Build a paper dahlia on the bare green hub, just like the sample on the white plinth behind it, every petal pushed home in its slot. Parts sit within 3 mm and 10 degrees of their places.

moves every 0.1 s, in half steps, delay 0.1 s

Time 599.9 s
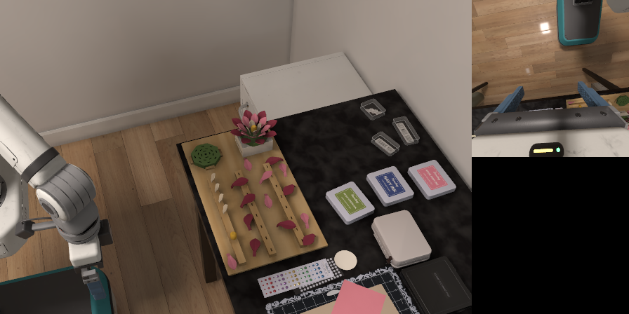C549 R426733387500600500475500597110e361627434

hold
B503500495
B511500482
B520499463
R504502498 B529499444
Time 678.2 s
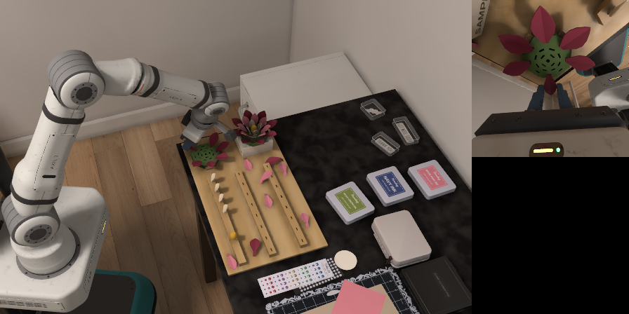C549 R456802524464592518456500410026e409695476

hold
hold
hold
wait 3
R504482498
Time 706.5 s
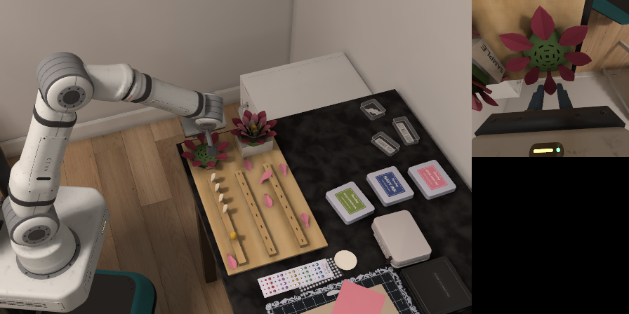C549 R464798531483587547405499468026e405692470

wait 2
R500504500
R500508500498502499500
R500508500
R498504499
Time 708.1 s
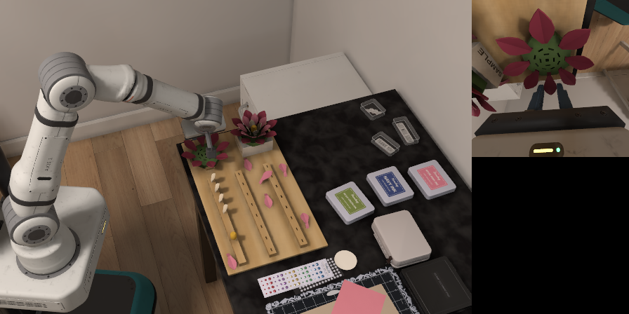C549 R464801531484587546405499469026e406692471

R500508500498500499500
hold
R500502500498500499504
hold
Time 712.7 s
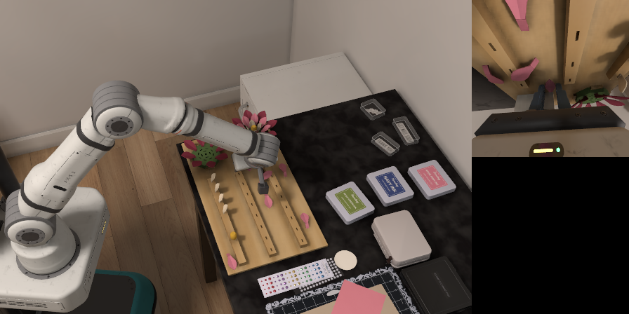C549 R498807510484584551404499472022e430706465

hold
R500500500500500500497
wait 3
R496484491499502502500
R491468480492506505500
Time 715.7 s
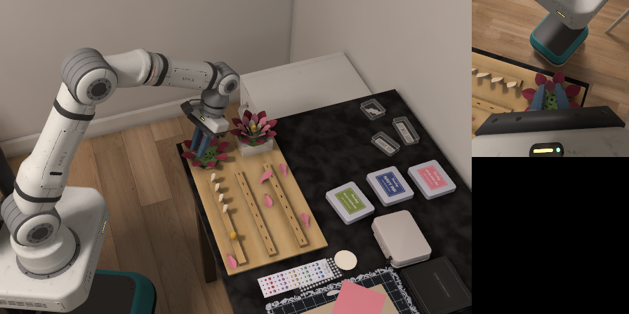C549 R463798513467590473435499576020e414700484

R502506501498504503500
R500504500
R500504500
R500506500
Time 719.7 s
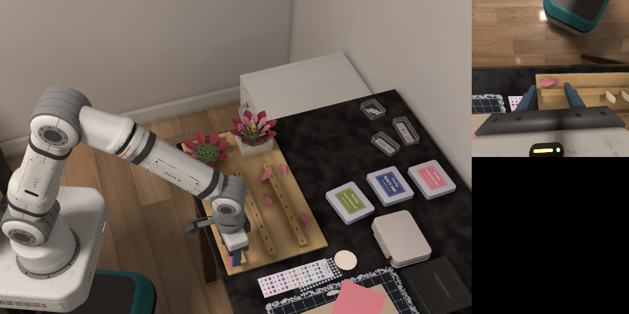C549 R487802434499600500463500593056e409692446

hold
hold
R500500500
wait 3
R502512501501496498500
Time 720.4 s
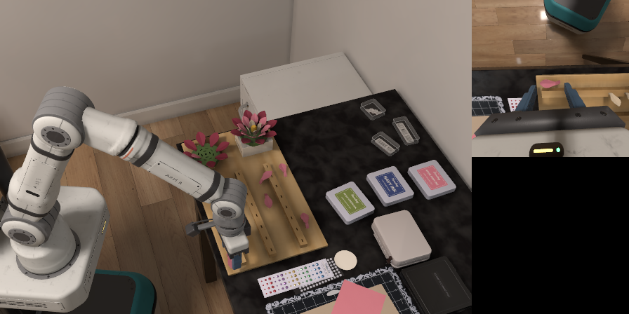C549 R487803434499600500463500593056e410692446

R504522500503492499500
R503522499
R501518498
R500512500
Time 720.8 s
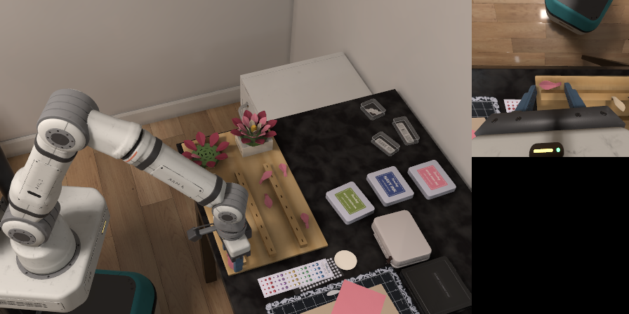C549 R487806434499600501460499592056e412693445

R500510500
R499506502
R500504500
R500502500
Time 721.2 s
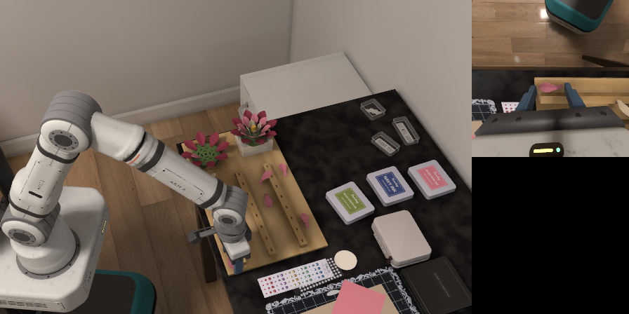C549 R487809434500600501460499592056e413694445

hold
R500500500500500500497
hold
hold
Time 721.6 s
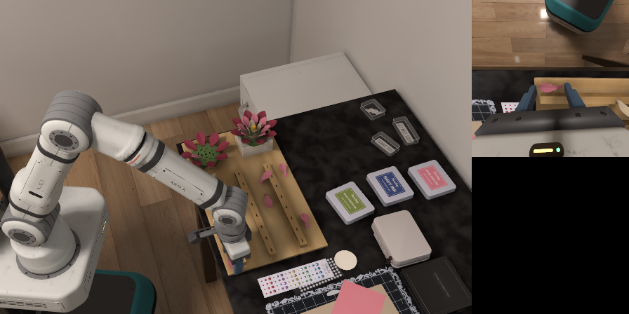C549 R487809434500600501460499592054e413694445

R500500500500500500497
hold
R500500500500500500497
hold
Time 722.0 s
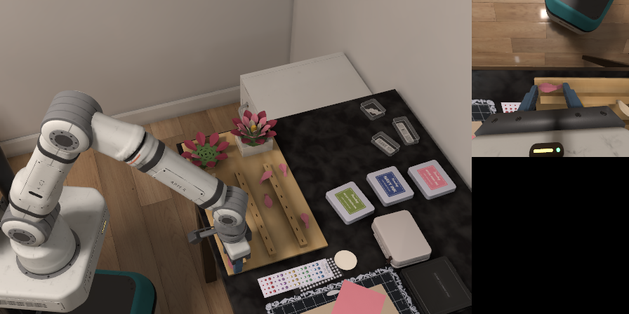C549 R487809434500600501460499592049e413694445

hold
hold
hold
R497482501
R498462503
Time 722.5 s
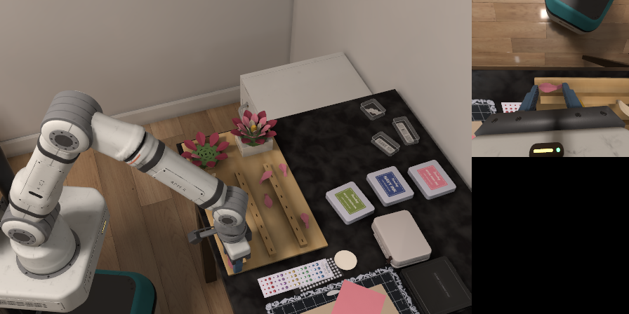C549 R487809434499600501460499592048e413694445

R508436514
R525424528
R547454549
R561500562502500501500
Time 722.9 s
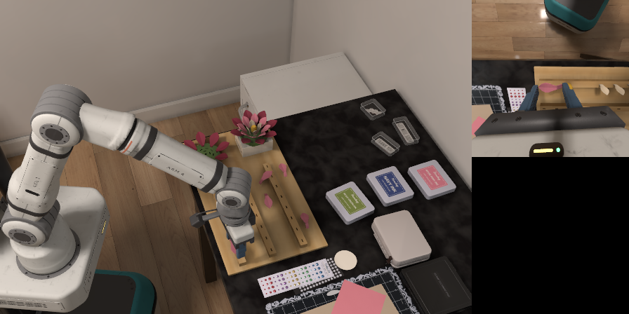C549 R492795440500600501460499592048e410692448

R551544551
R527564529502500501500
R509558513
R502542504
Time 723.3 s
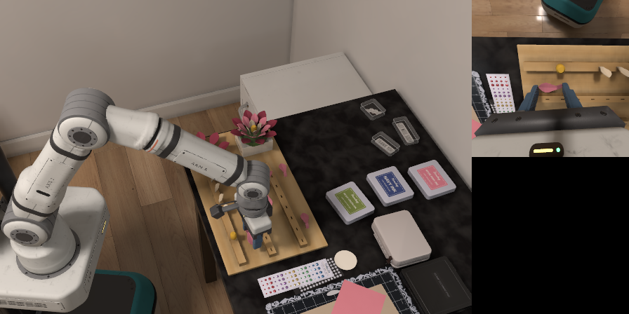C549 R500806447498600502460498592048e421698450

R500520500
R500506500500500500509
hold
hold
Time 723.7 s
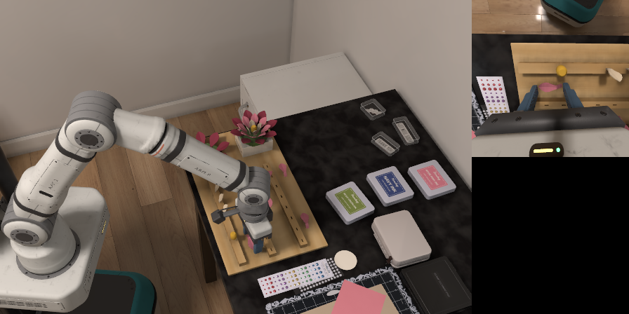C549 R500808448498600502460498592057e422699450

hold
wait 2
R498486499503504499500
R499472497504512500500
R500474496510528506500
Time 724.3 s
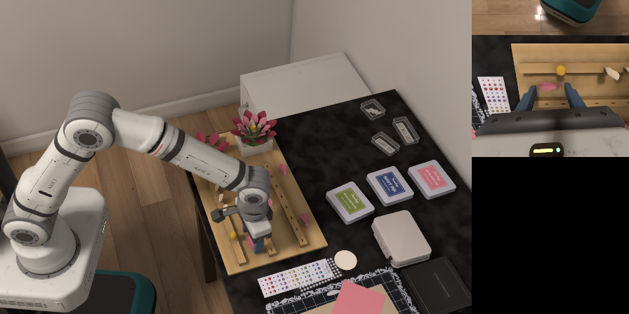C549 R500806447499600503464496593057e420698449

R501486494515544510500
R503492492519556514500
R501490491520560517500
R502494489519562522500
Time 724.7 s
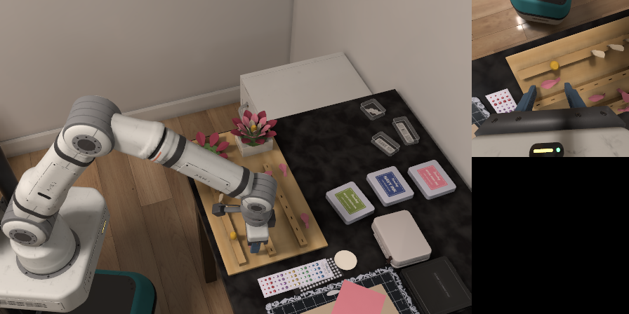C549 R500803446494599516497484599057e422699447

R501494491518562523497
R503494492516560527500
R503492492515558528497
R501492491515558533497
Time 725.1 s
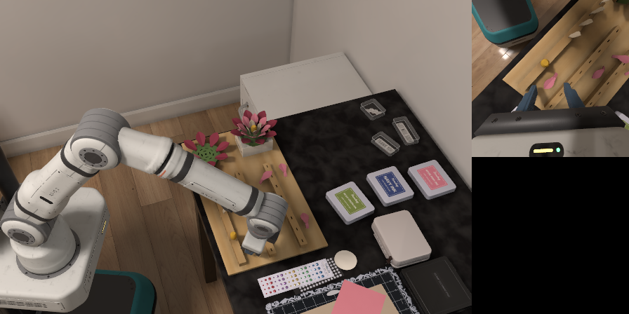C549 R500802444486593535550476583053e427703440

R501492491514556535500
R503494492513554536497
R501494494513552536500
R500496493509546534497
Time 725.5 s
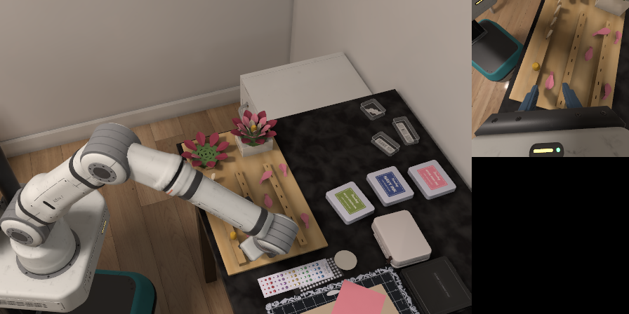C549 R501800442480584551584488553048e432708434

R499500497507536530500
R498510503504522519497
R495518508502510508500
R496514507501504503497
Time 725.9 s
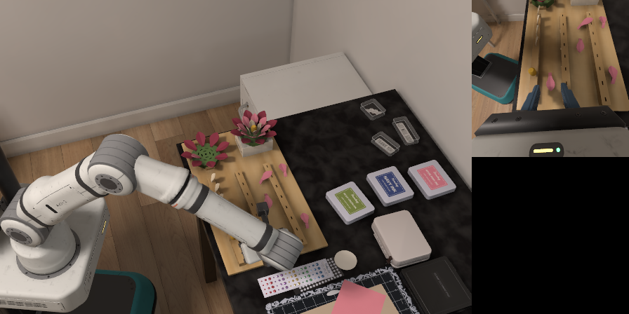C549 R501801442477579557593500537042e434711432

hold
R500500500500500500497
hold
R500498500500500500497
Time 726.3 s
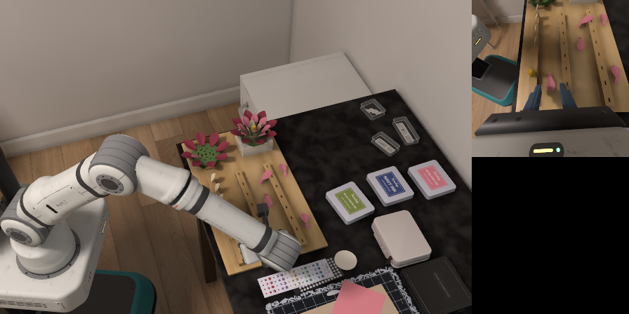C549 R500803443477578558593501536036e435711432

hold
R500500500500500500496
hold
hold
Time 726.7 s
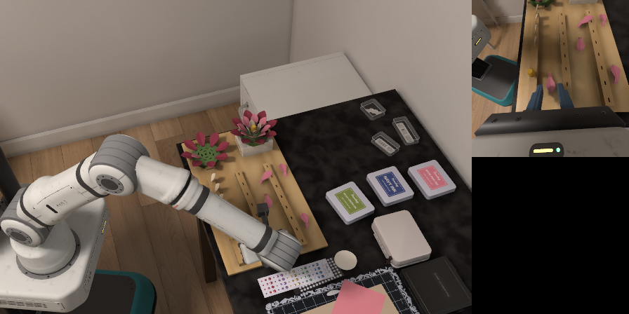C549 R500803443477578558593501536029e435711432

hold
R496508510
R494514517
R494516517
R494514513
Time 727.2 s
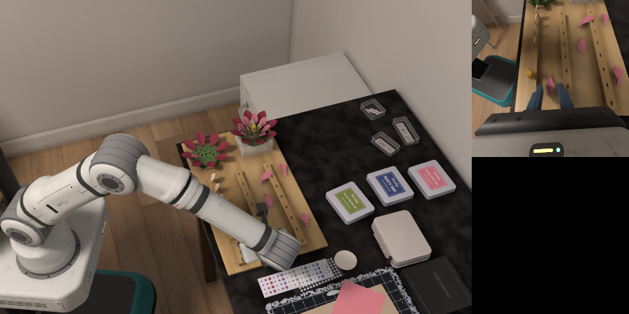C549 R500804445477578558593501536029e435711433

R495512508
R499508506
hold
R499500502
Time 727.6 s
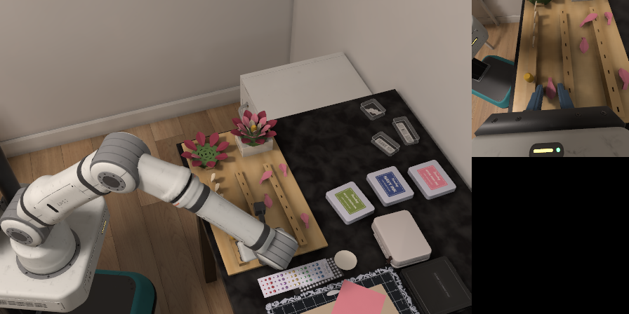C549 R499807447477578558593501536029e435711434

R499498502500500500497
R500498500
hold
R498500499500500500497
R500500500500500500497
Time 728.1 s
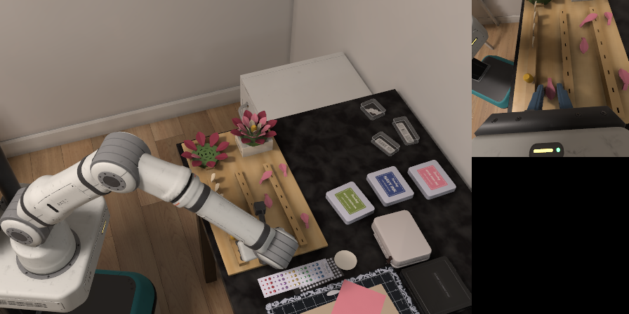C549 R499807447477578558593501536024e435711434

R500500500500500500497
R500500500500500500497
R500500500500500500497
hold
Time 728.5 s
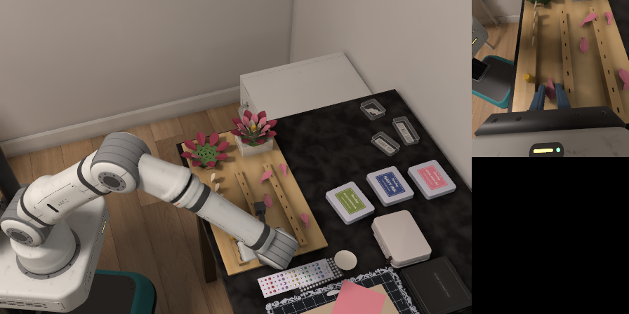C549 R499807447477578558593501536020e435711434

R500500500500500500497
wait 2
R499484502498500499500
R497466505496498495500
R490448524491496492500
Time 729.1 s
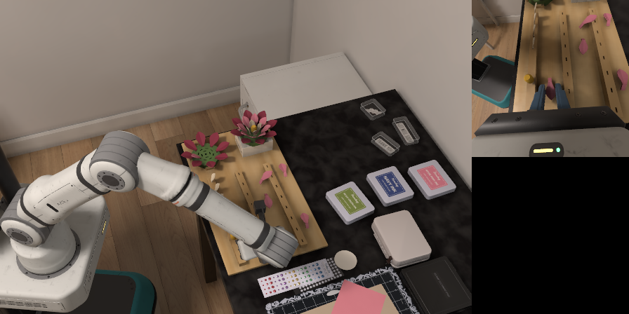C549 R499803448478580557593500536020e433709435

R481438545484496488500
R473434566476494482500
R466438580472490477500
R463456593467488477500
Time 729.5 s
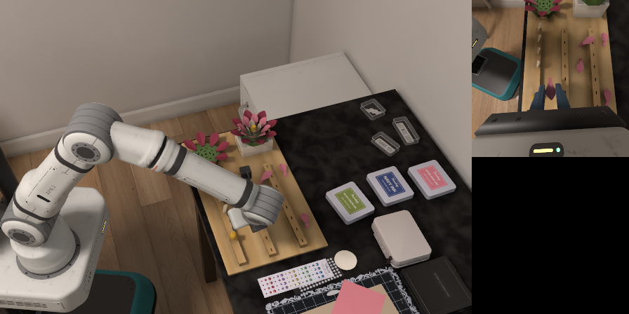C549 R494790461486590542591495541020e418696446

R460472598464488475500
R460486602461488476500
R457494603461488476500
R458502604460486477500
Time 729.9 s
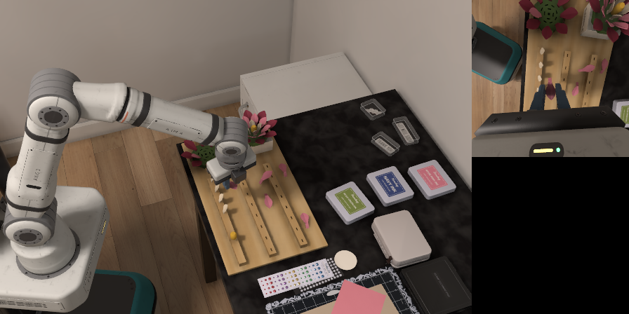C549 R485787483501599513585492552020e401688459

R460508602462486478500
R461518600462488481500
R462526594462488481500
R468536577469490485500
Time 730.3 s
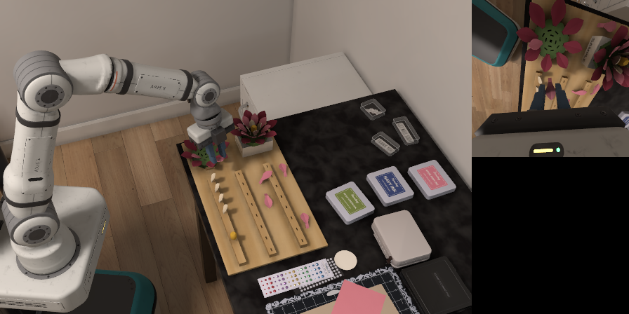C549 R476790505516597484578497562020e396688470

R476538558476492490500
R487536532487496494500
R496528514
R499516502500500500500
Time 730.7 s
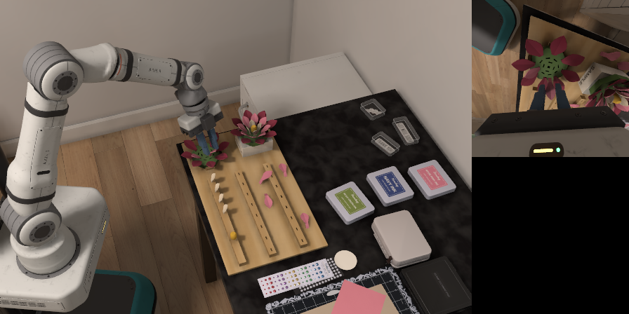C549 R473797513522594474576500565020e398691478

hold
hold
hold
hold
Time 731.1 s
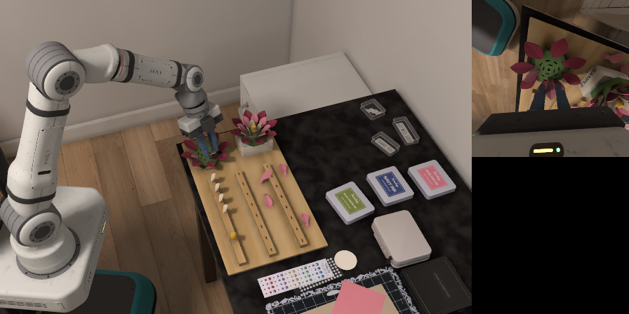C549 R473798513522594474576500565020e399691479

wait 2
R501502498499504502500
R503504499498506503500
R502506501
R500506500
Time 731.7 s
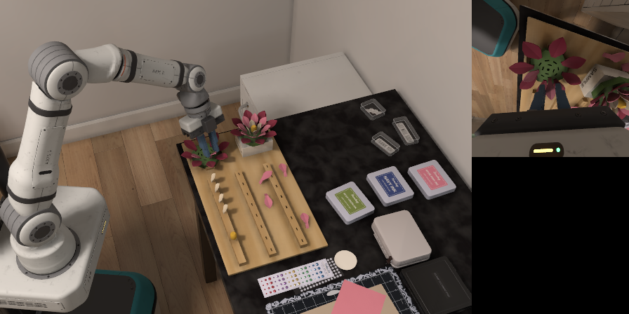C549 R473799513520594473578502563020e400692480

R498504499
R500506500
R500504500
hold
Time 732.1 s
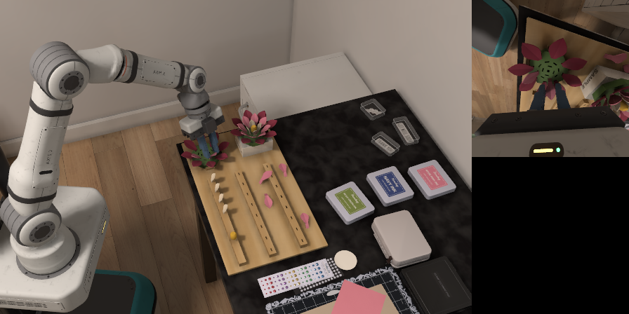C549 R473800513520594473578502563020e401692480

hold
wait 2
R500504500
R500510500
R500510500
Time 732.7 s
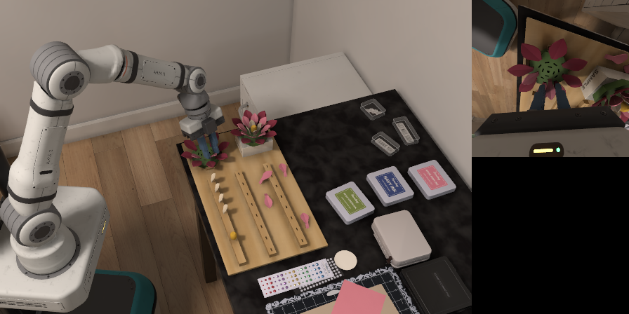C549 R473801513520594473578502563020e401693480

R500508500498502499500
hold
R500502500500500500503
hold
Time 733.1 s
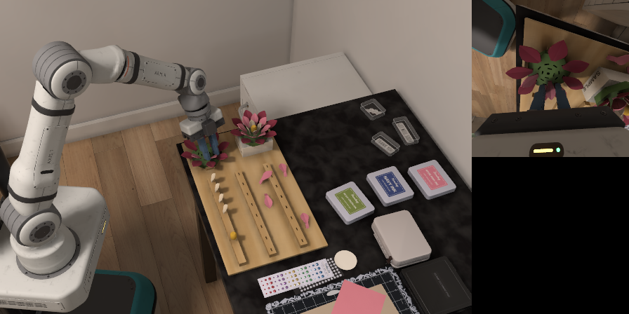C549 R473802513520594472578502563020e402693481

hold
hold
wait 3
R496484507
R492468516498498503497
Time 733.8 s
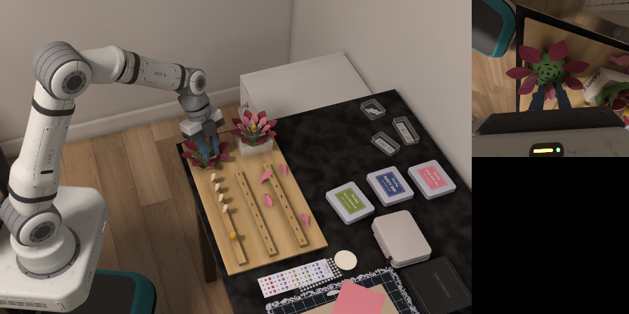C549 R473802513520594472578502563023e401693481

R484460544495492508500
R481464575490484515500
R493474597485474524497
R516484607481466530500
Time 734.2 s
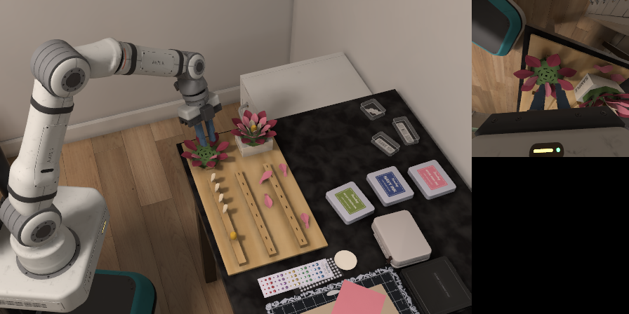C549 R470795522516594470573509567020e401694484

R542496599480462535497
R561504588483462539500
R574512563487466536497
R582518542487472532500
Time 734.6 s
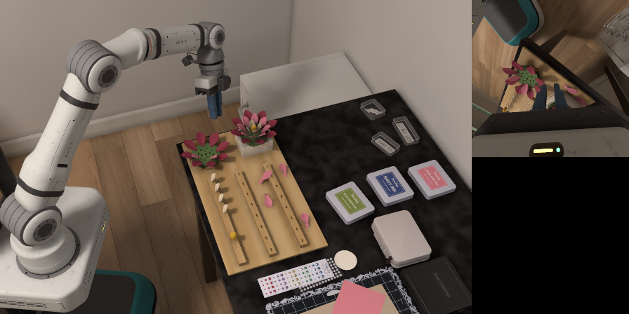C549 R480793545500591459544537582011e419717507

R583520522490476527497
R582528504493480522500
R569532491495484516497
R542532486496492510500
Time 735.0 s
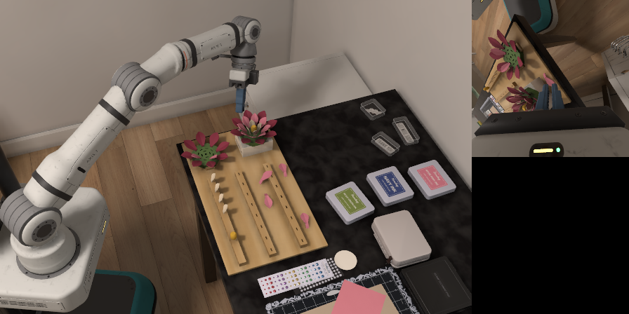C549 R497798549491587452521549585002e435745515

R517526487
R505512492
R502504497
hold
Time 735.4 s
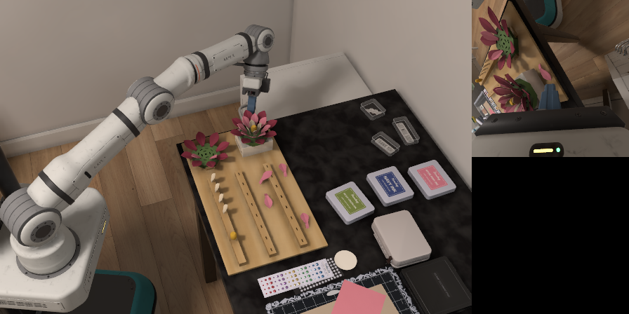C549 R500802547489586451518550585000e436748515

hold
hold
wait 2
R507498504509494501500
R514498511521488501500
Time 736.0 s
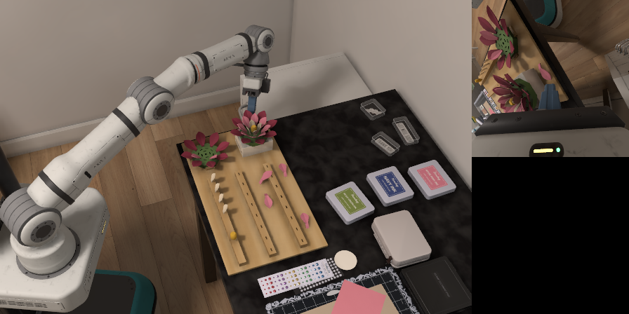C549 R501802548490588453516548586000e436747514

R524494518537480502500
R533492526547472504512
R540490523553464502500
R543494515551460506500
